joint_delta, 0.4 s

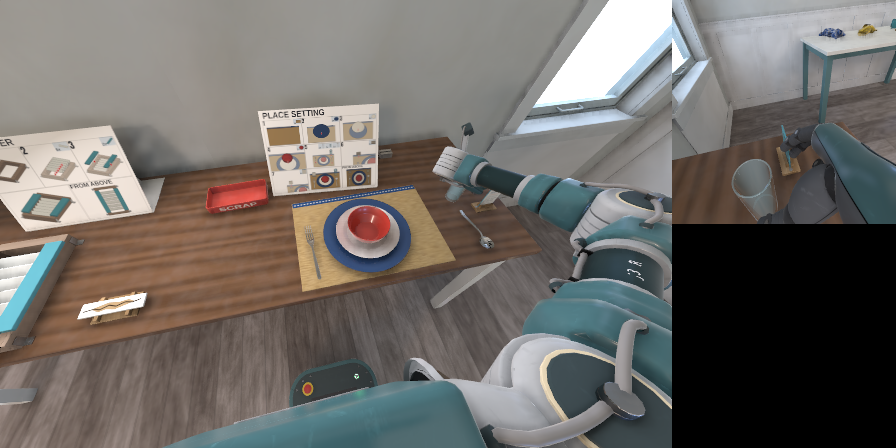R joints 69 65 -90 81 -149 83 -16, 572 -562 147, 56 -33 -76, -51 -86 0, 80, tips 15 -1 125, 23 94 126, 6 94 125, -10 40 66, -21 39 60. Torso joints 755. Base. Camera 124 -21 666, 56 -12 -82, -21 -98 0

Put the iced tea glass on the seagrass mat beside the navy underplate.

R482459497415497449492501t500500500i500500500m500500500r500500500l501500500 B500500500
